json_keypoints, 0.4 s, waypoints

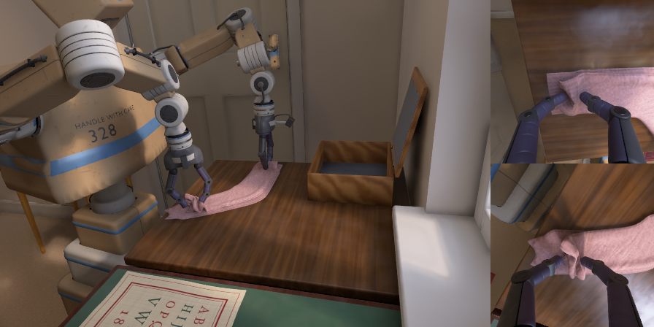R 311 -16 29, 3 3 -100, 76 65 5, 28, tips 0 -24 146, 0 21 147. L 403 249 29, 1 -7 -100, 14 -99 7, 21, tips 0 20 146, 0 -18 147. Base. Camera 816 -663 457, -43 81 -39, 90 43 -10
{"right": {"points": [306.4, -19.3, 148.9, 292.4, -31.1, 27.9, 328.8, 0.0, 30.1], "thumb": [0.0, -23.5, 146.2], "index": [0.0, 21.0, 146.6]}, "left": {"points": [402.5, 257.1, 148.3, 406.2, 228.5, 30.0, 400.5, 269.4, 27.1], "thumb": [0.0, 20.1, 146.3], "index": [0.0, -17.9, 146.7]}, "base": [0.0, 0.0, 0.000]}

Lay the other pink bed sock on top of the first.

{"right": {"points": [299.4, -24.9, 148.4, 280.0, -41.3, 27.1, 326.9, -1.4, 29.9], "thumb": [0.0, -29.4, 146.1], "index": [0.0, 28.5, 146.7]}, "left": {"points": [401.1, 263.9, 147.8, 405.6, 229.4, 29.8, 398.3, 282.4, 26.2], "thumb": [0.0, 25.5, 146.1], "index": [0.0, -25.1, 146.4]}, "base": [0.4, 0.1, 0.000]}
